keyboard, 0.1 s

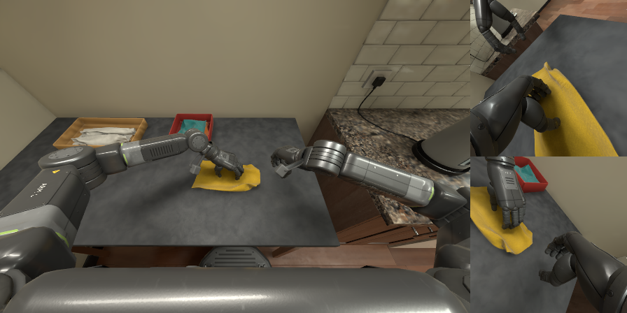R 163 491 312, 0 100 0, -34 0 94, 38, tips 15 20 124, 21 73 125, 4 74 125, -12 74 122, -28 76 109. L -29 578 335, 0 100 0, -99 0 10, 58, tips 15 -10 124, 21 -83 126, 4 -83 125, -13 -84 121, -27 -86 109. Base. Head 0 53. Camera 593, 0 80 60, 100 0 0

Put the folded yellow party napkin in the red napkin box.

L> x1
